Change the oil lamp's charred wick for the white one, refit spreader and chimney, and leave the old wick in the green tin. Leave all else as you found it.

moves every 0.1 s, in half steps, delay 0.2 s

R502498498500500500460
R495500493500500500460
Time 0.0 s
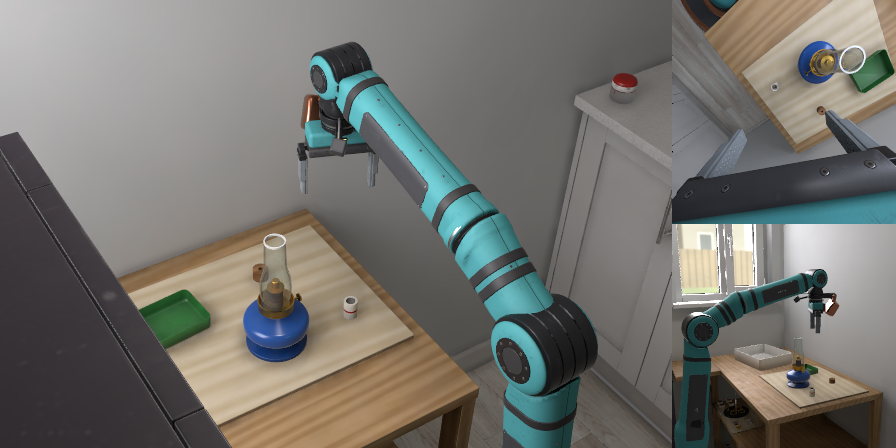C540 R506762596500600500402500480110

R485502485500500500460
R465506469500500500477
R446512455
R427516441
R418520434
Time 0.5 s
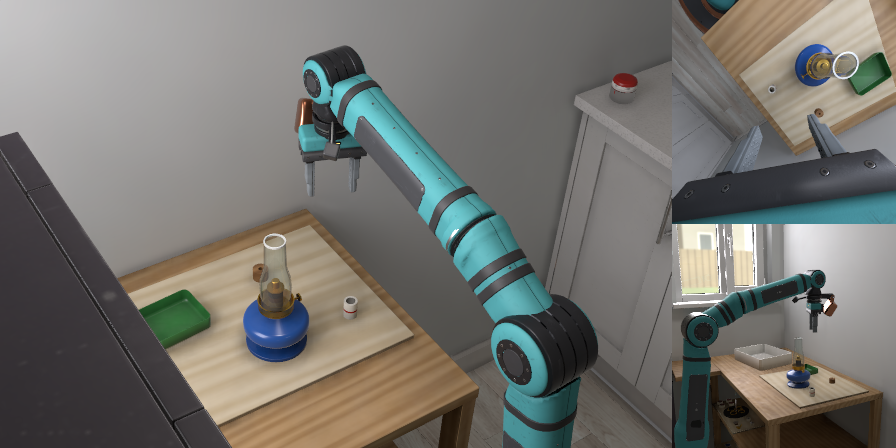C540 R503763593500600500402500480064

R416520434
R418520436
R433516447
R450510459
R472504475
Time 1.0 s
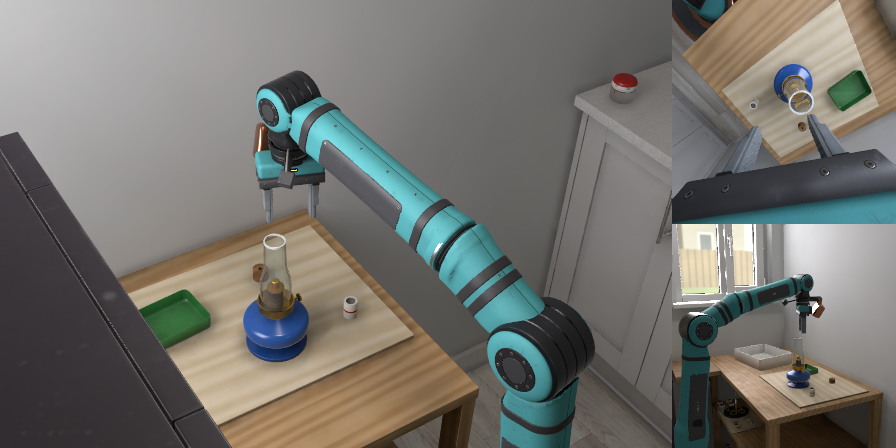C540 R483768578501600500402501480064

R489500487
hold
hold
R502498498
hold
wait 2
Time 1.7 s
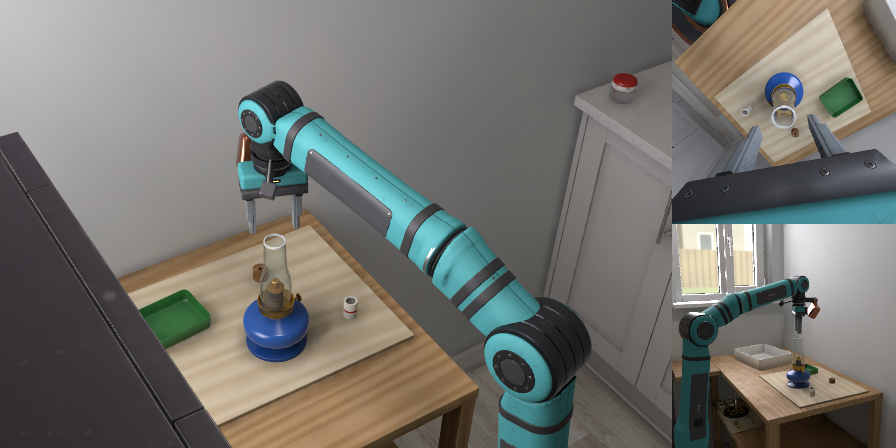C540 R479769575500600500402500480064

R504494496
hold
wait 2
R502500498
R504510498
R504524500
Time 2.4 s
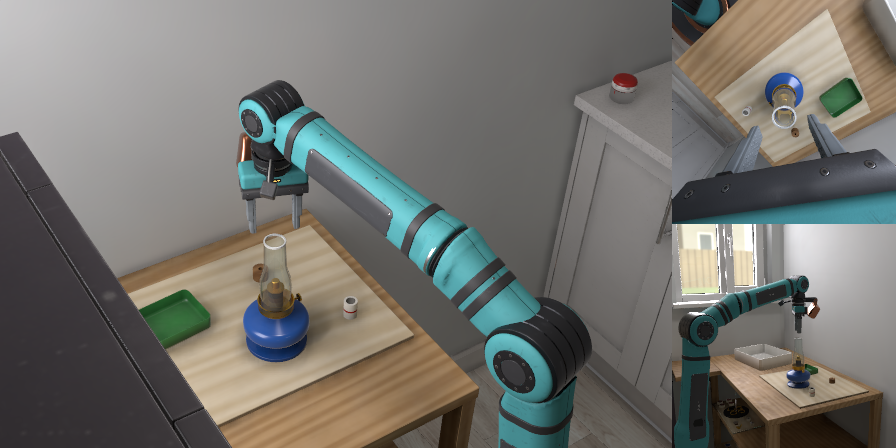C540 R479769575500600500402500480064

R504542500
R502556500
R502560498
R502556498
R502544498
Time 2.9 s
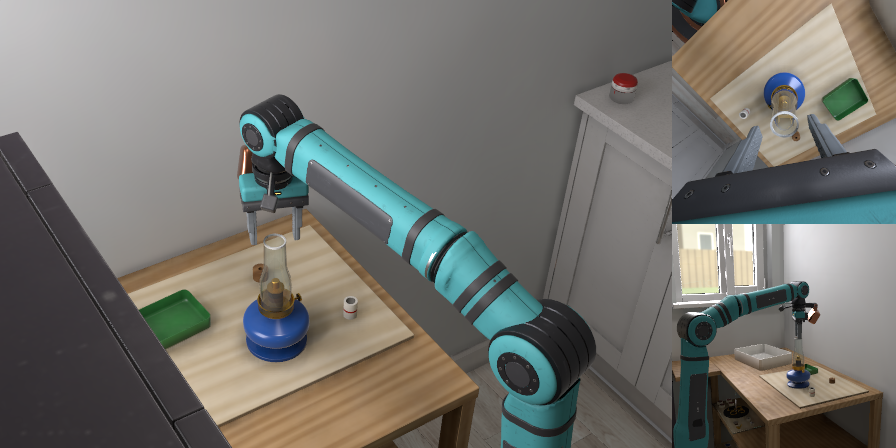C540 R479777575500600500402500480064

R502530498
R502514498
R502504498
hold
R504498498500500500471
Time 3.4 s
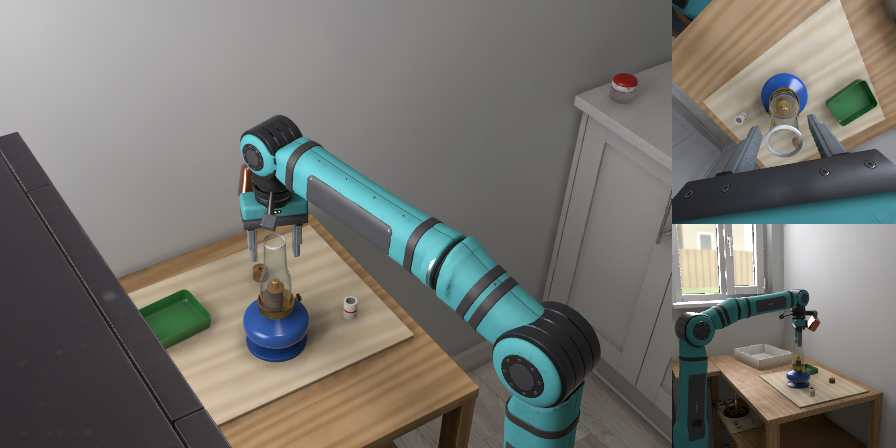C540 R479786575500600500402500480064

hold
hold
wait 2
R502496498500500502494
hold
hold
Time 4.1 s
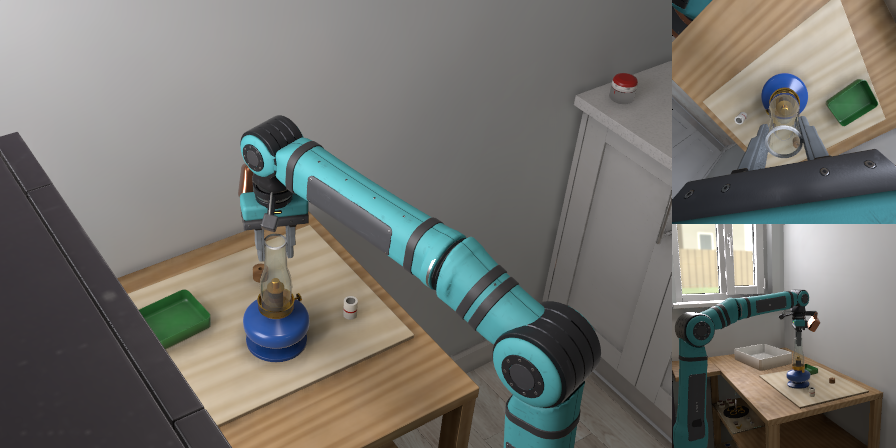C540 R479786575500600500402500480040

hold
R502482498
R502464498
R502442498
R502430498
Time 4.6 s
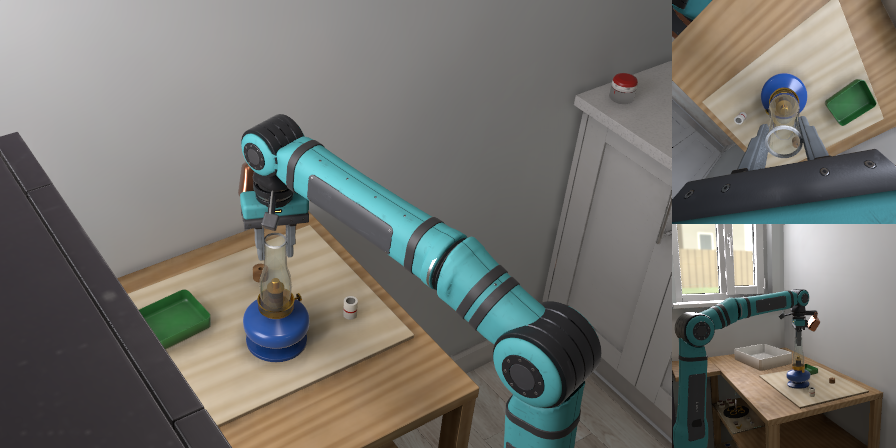C540 R479784575500600500402500480040

R502422498
R499424494
R485436472
R467458447
R453490421
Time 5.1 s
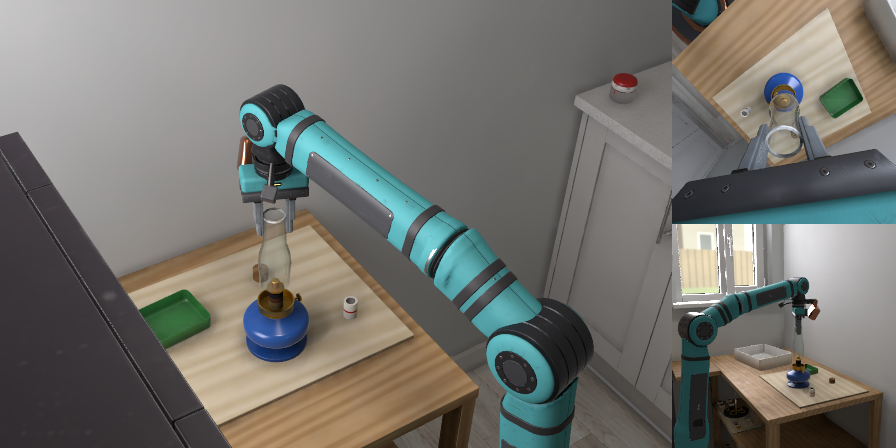C540 R479770575500600500402500481040

R446520409
R446552411500500500500
R451574419
R460592434
R471602447
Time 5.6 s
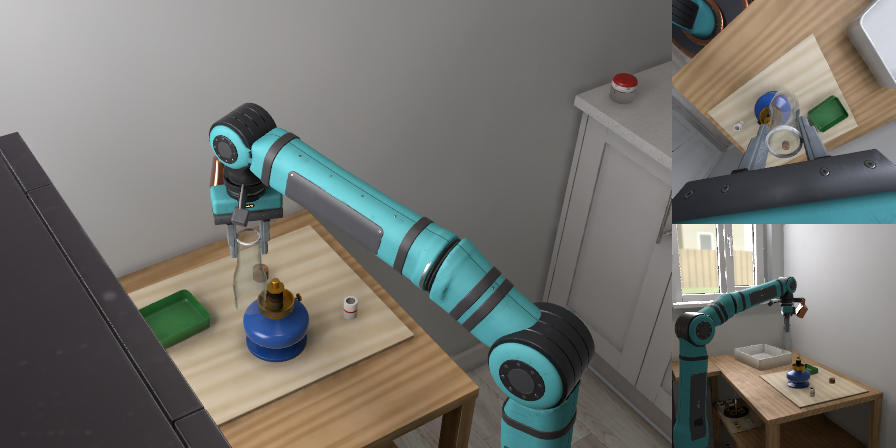C540 R468772558500600500402500480040

R481608464
R488606475
R495586487
R499560492
R502530496
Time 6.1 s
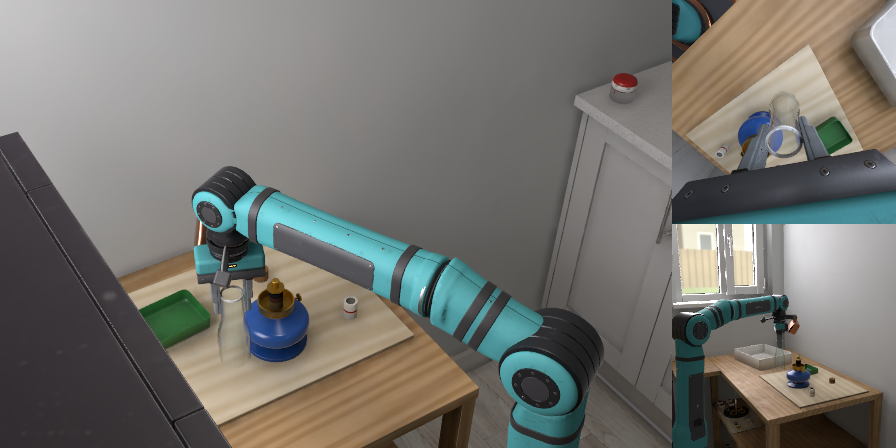C540 R462795549500600500402500480040

hold
hold
hold
R502510500
R500522500
R500530500
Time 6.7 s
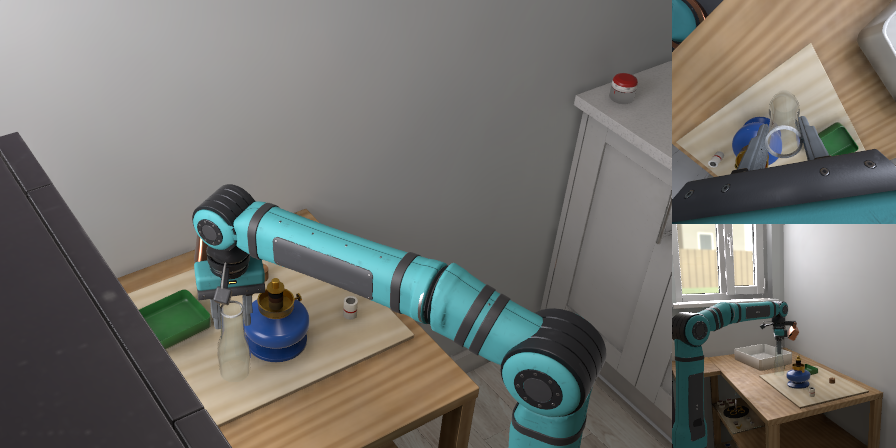C540 R462801548500600500402500480040

R502530498
R504524498
R502518498500500500524
R502508498
hold
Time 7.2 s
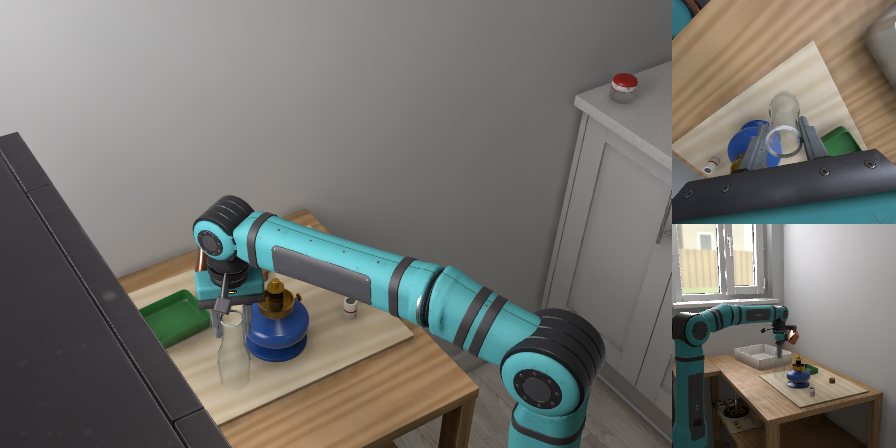C540 R462808549500600500402500480040

hold
R502498498
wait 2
R502482498
R502464498
R504442500
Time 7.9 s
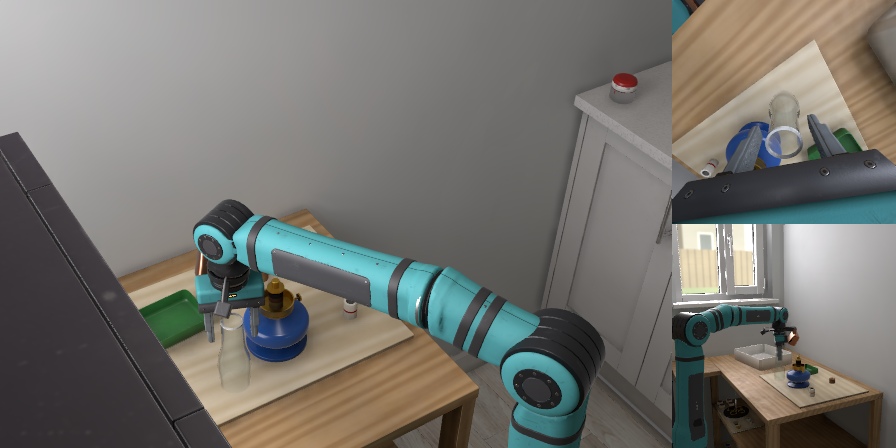C540 R462809549500600500402500480064

R508428505500500500472
R521432528
R539446554
R555468582
R564484592
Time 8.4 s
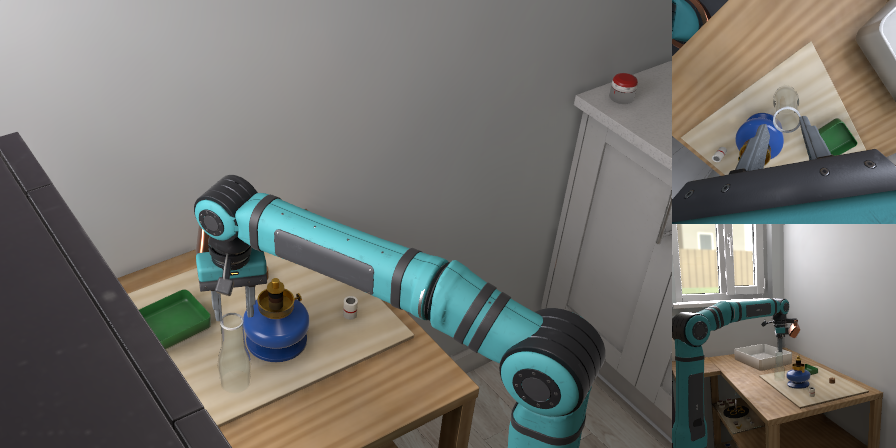C540 R463797551500600500402500480035

R563496594
R560504586502500500500
R548510567
R534512545
R520508524
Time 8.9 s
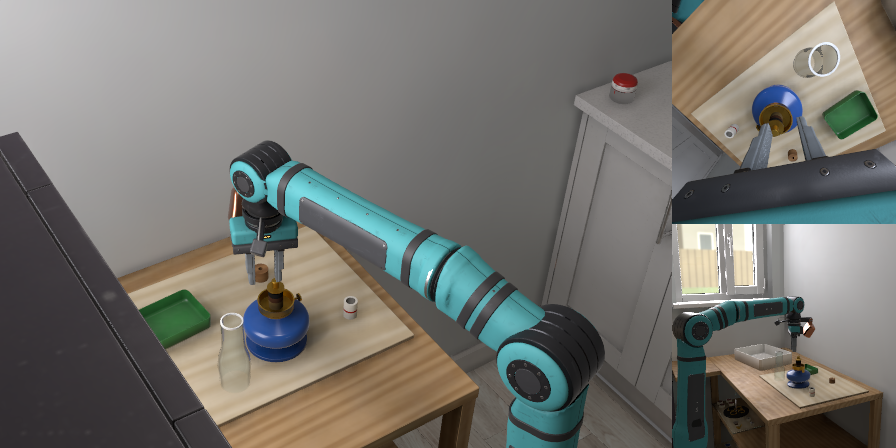C540 R476795571500600499402500481036

hold
hold
hold
R502514498
R500530498
R500538498
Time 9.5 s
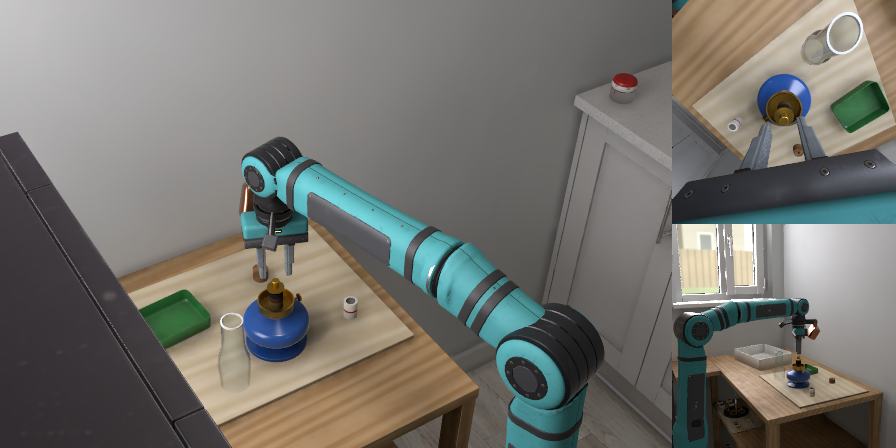C540 R479796575500600500402500480036

R502534498
R504520498
hold
R502500498
R502498498500500500474
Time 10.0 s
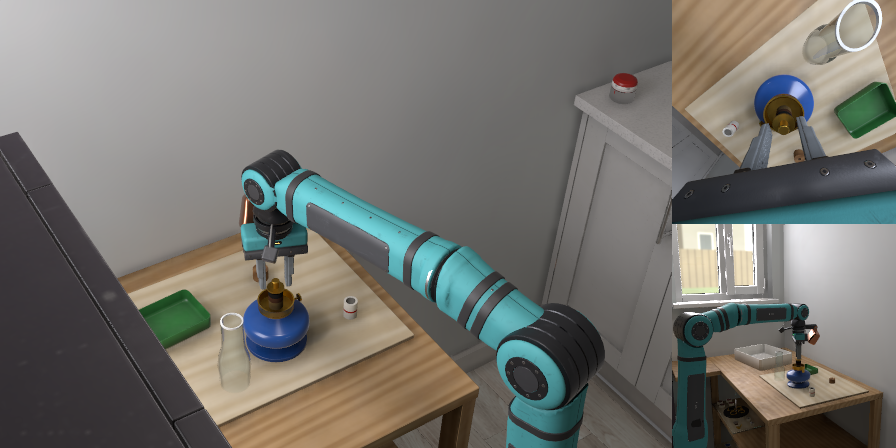C540 R479803575500600500402500480036

hold
hold
hold
hold
hold
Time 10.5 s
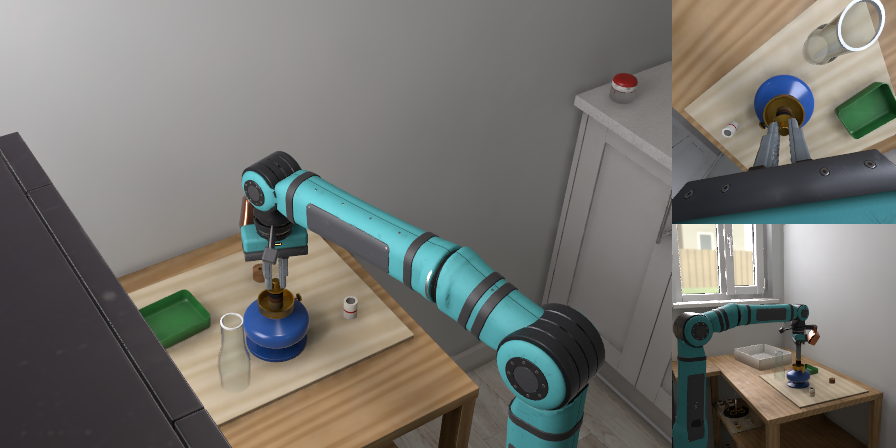C540 R479803575500600500402500480014

R502480498500500500496
R502464498500500500504
R502446500
R499440510
R492456541
R485480577
R478514606
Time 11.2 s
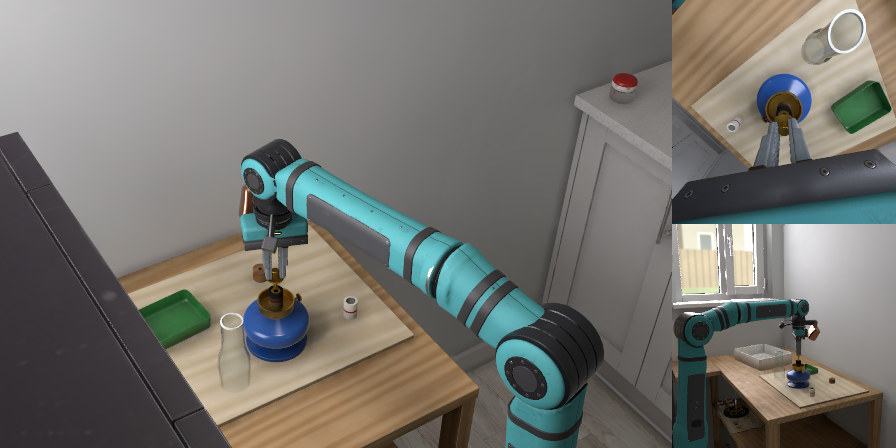C540 R479796576500600500402500480014

R475538618
R475554620
R475564616
R477570612
R478572602
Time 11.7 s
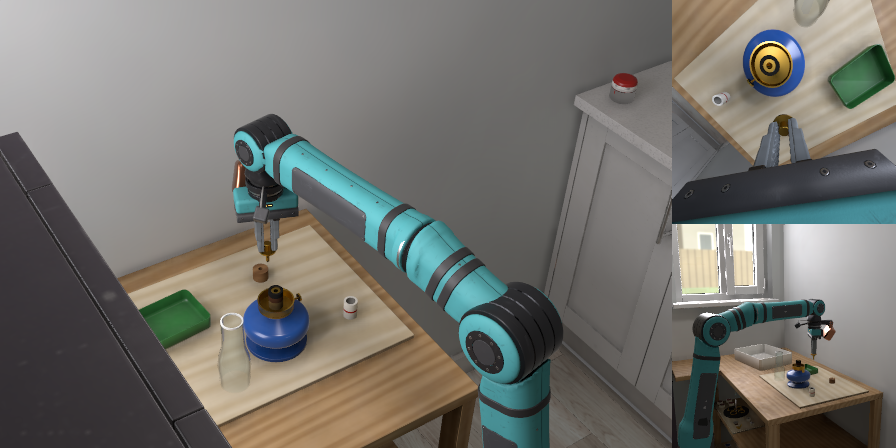C540 R474799597500600499402500480014

R484562579
R491548551
R498524524
hold
hold
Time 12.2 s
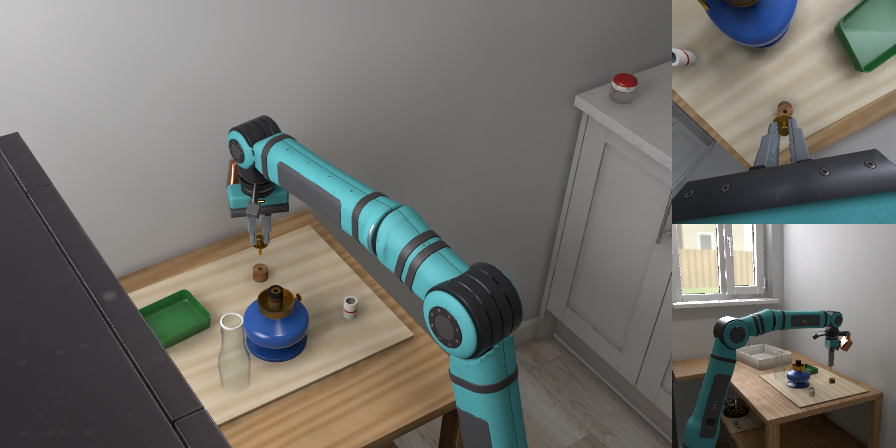C540 R469814618501600499402500480014

R502498498
hold
R502500498
R502516498
R502532500
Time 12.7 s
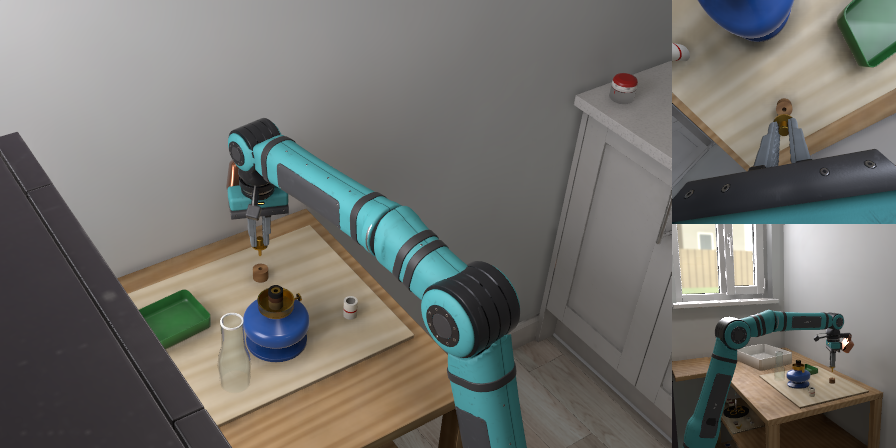C540 R469815619500600500402500480014

R502544500
R502544498
R502538498
R502534498
R502528498
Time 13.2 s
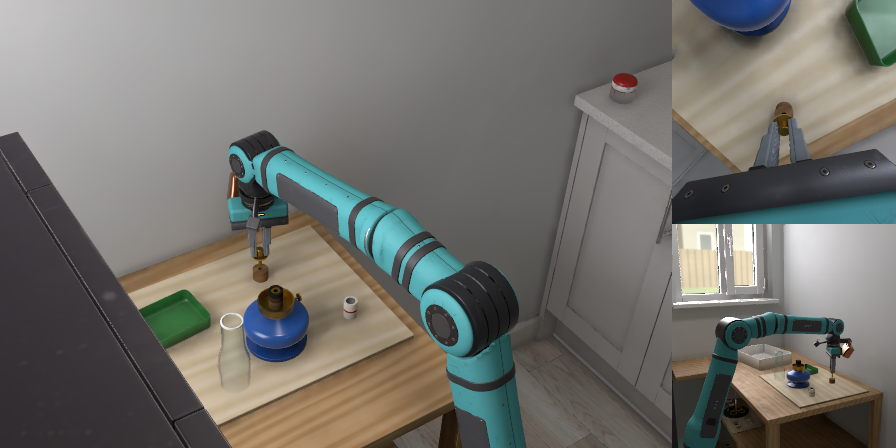C540 R469823619500600500402500480014

R502524498500500500522
R502516498
hold
hold
R502496498
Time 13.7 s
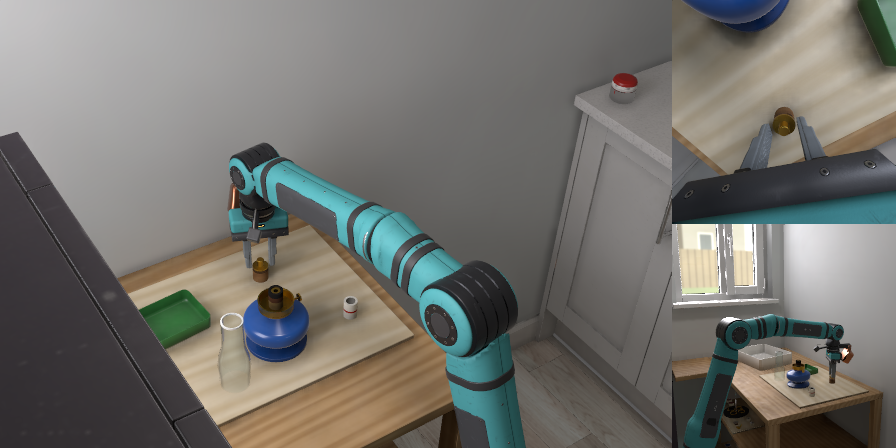C540 R469830619501600500402500480036

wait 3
R502482498
R502464496
R506440480
R512424459500500502510
R518418433
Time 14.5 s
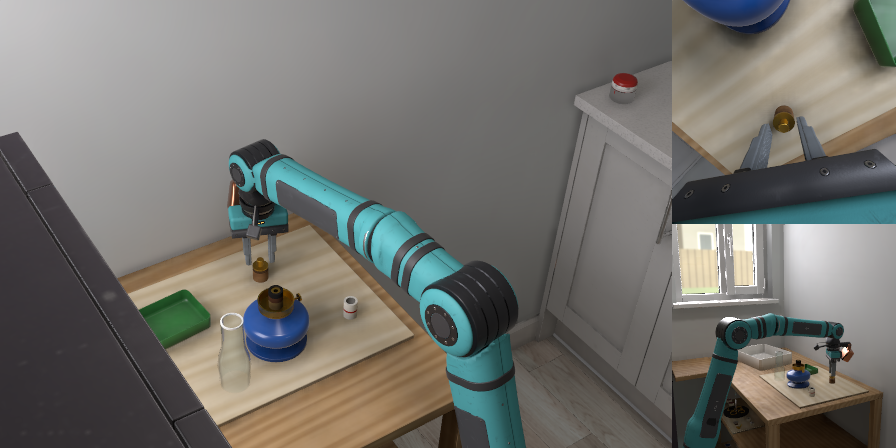C540 R469826619500600500402500480036

R522420416
R523430404
R524438396
R526444392
R526448390
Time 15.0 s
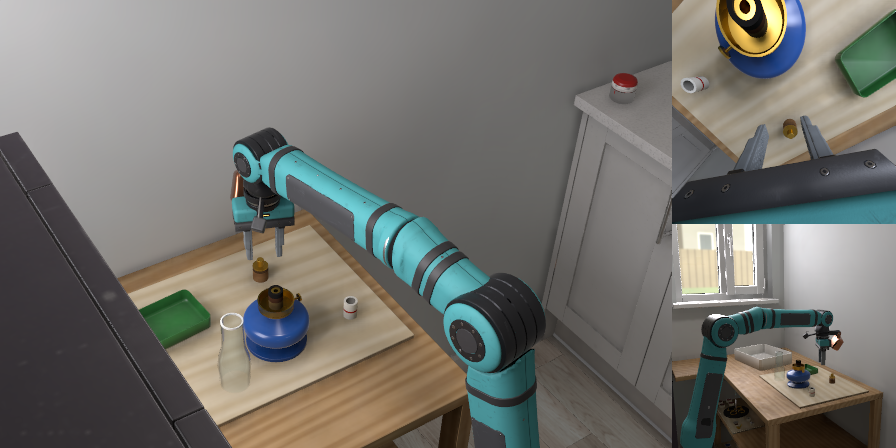C540 R473810603500600500402500480046

R528458394
R526468400
R519486421
R513502447
R509508473
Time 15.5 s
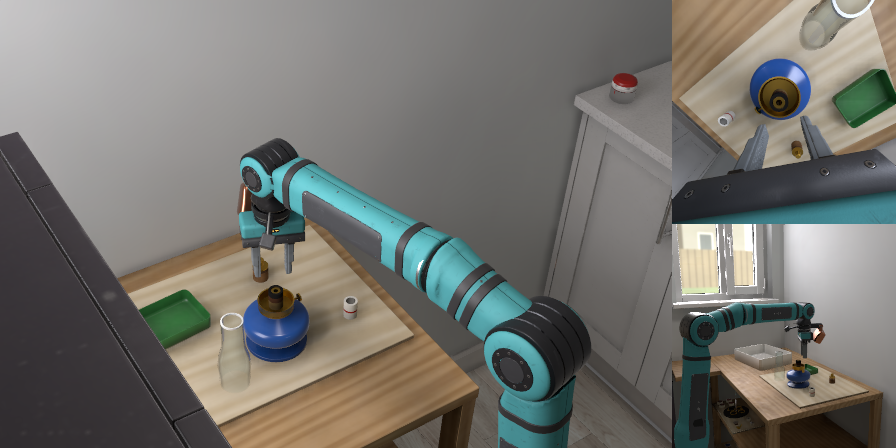C540 R478801580500600500402500480046

R505504488
R502498496500500500500
hold
hold
R502506498
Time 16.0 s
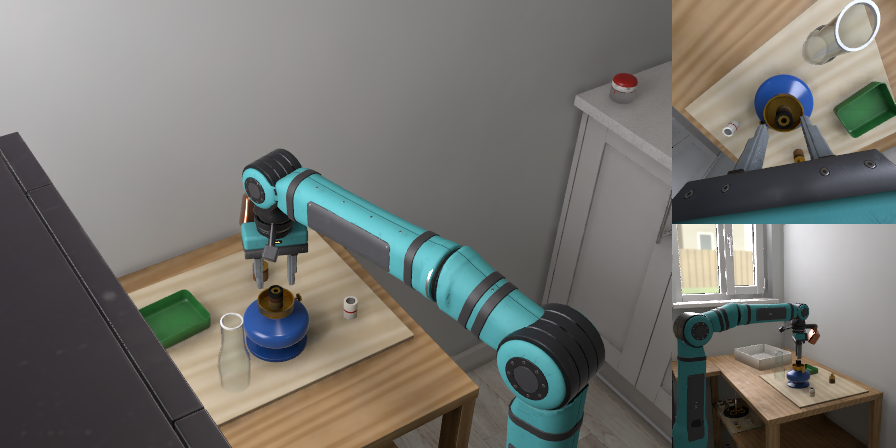C540 R479802575500600500402500480046

R502518498
R502530498
R502538498
R502532498
R502524498
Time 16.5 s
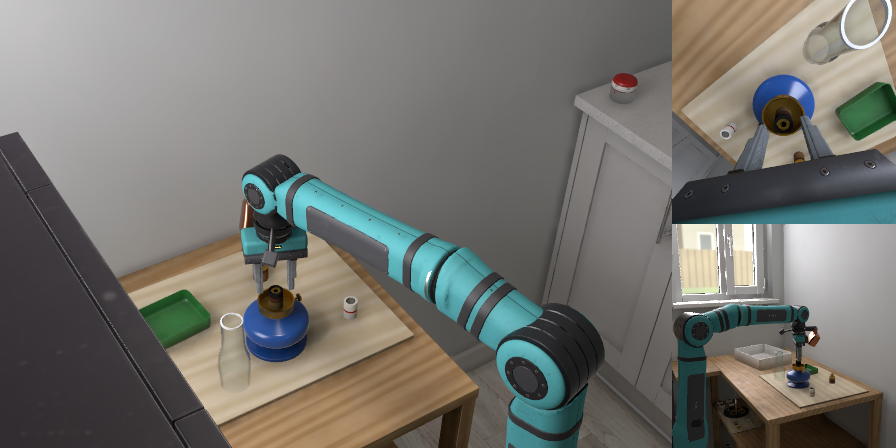C540 R479806575500600500402500480046

R504512498
hold
R502498498
R502498498500500500475
hold
hold
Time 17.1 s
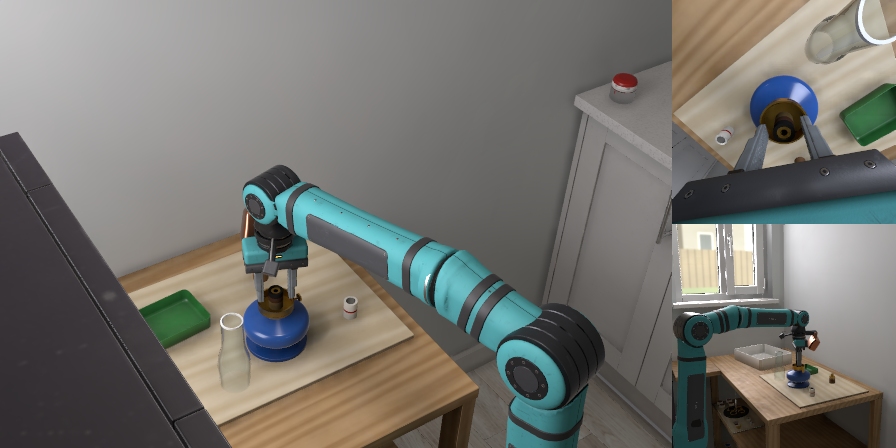C540 R479811575500600500402500480046

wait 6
R502496498500500500494
hold
hold
hold
R502482498
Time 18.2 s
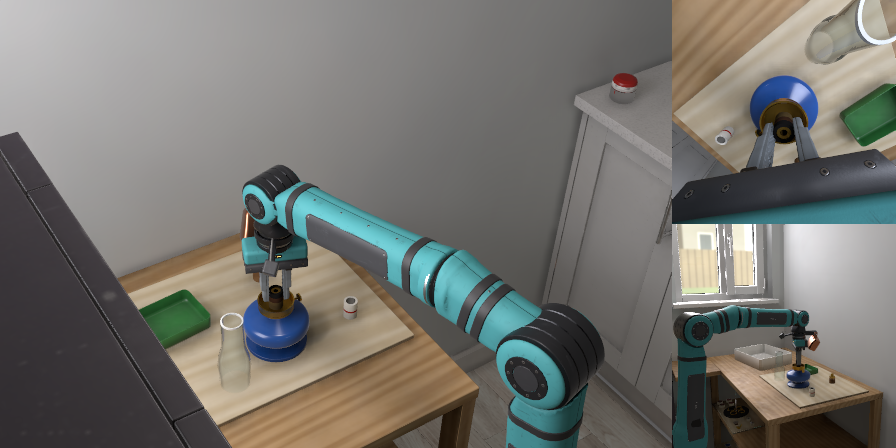C540 R479811575500600500402500480026

R502468498
R502452498
R502444498
R500442498
R494444499
R465464505
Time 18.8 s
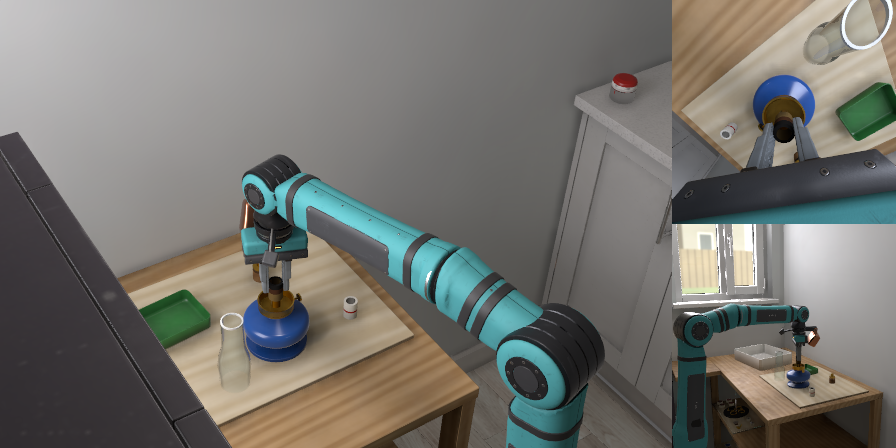C540 R479804575500600500402500480026

R435488510
R408516513
R394536516
R390548516
R388554518
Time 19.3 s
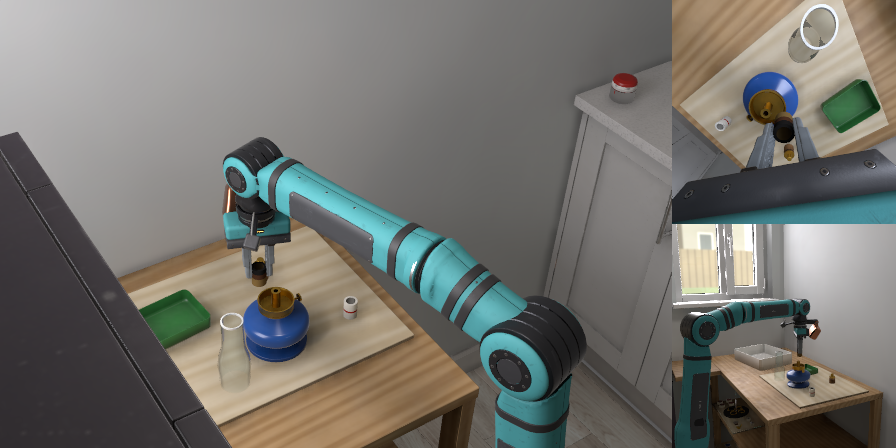C540 R467799577501600500402501480026

R390556516
R392558516
R396556514
R404556513
R425544511
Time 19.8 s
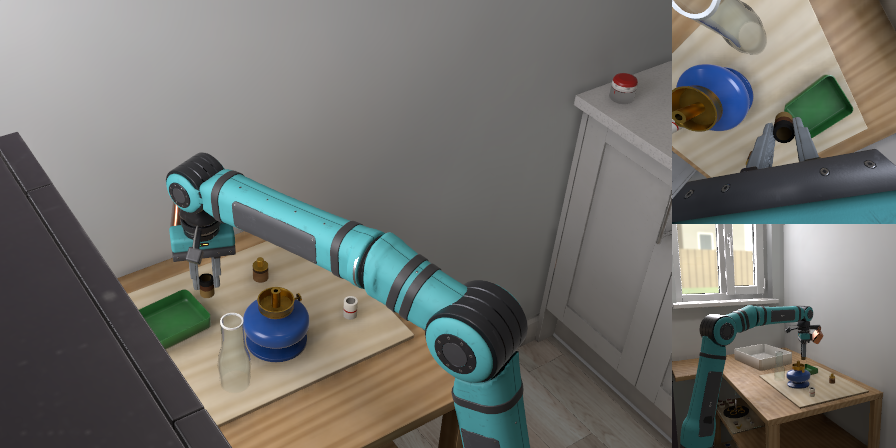C540 R445810581501600500402501480026

R447530507
R472514503
hold
hold
hold
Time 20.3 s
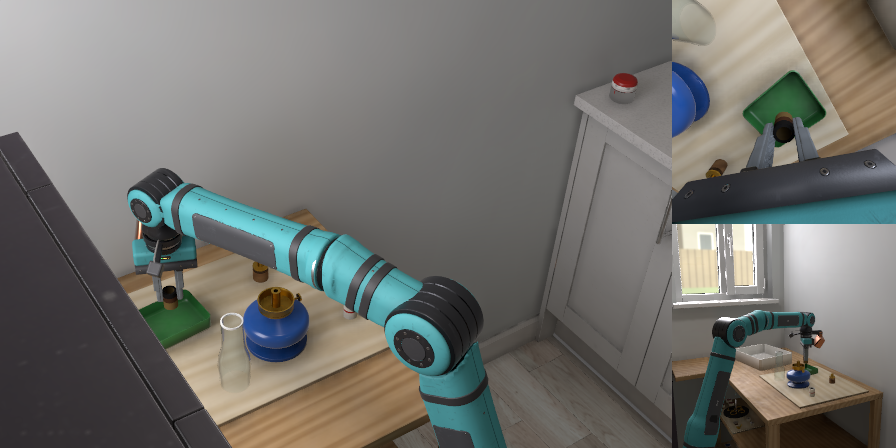C540 R429820584500600500402500480026

R502516500
R502534500
R502554498
R502558498
R502548498
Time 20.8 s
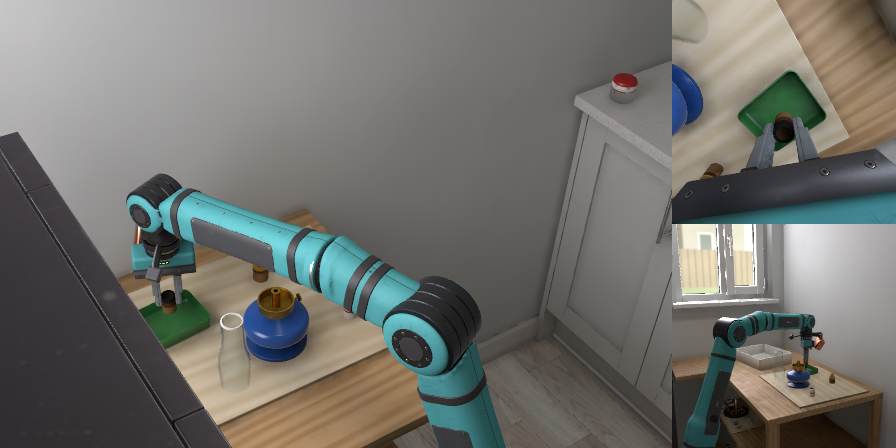C540 R428824584500600500402500480026

R502532498502500500520
R502516498
hold
hold
hold
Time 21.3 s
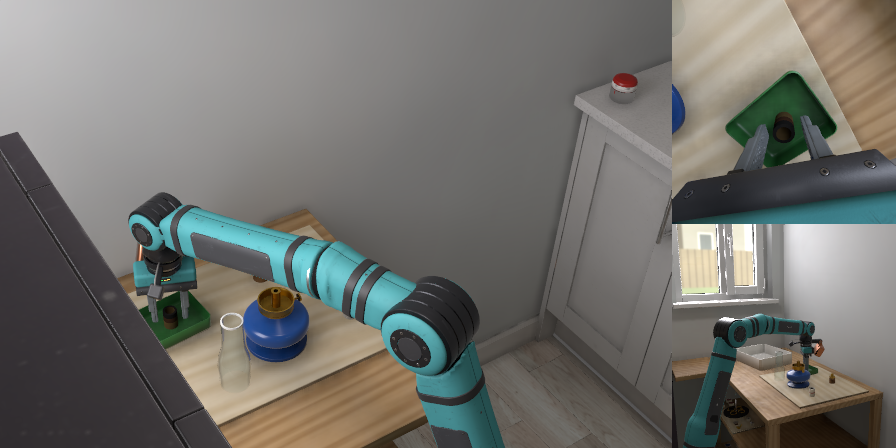C540 R428833584500600500402500480046

hold
R502476498
R506454499
R528424501
R554410505
R588410508
R612424511
